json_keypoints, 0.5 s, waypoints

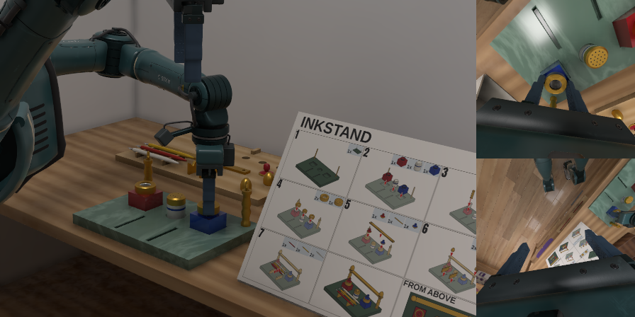R 332 -117 401, 0 0 -100, 0 100 0, 110. L 413 213 69, 0 0 -100, 13 99 0, 42. Base. Camera 213 -1132 613, 17 93 -32, 98 -17 3
{"right": {"points": [332.2, -117.1, 521.5, 332.1, -182.2, 401.5, 332.0, -52.2, 401.4]}, "left": {"points": [412.7, 213.6, 189.4, 416.5, 243.9, 69.3, 408.6, 182.9, 69.5]}, "base": [0.0, 0.0, 0.000]}

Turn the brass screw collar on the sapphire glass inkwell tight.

{"right": {"points": [332.2, -117.3, 521.2, 332.1, -182.3, 401.2, 332.1, -52.3, 401.2]}, "left": {"points": [412.9, 213.5, 190.2, 441.1, 238.9, 70.1, 384.2, 187.7, 70.3]}}
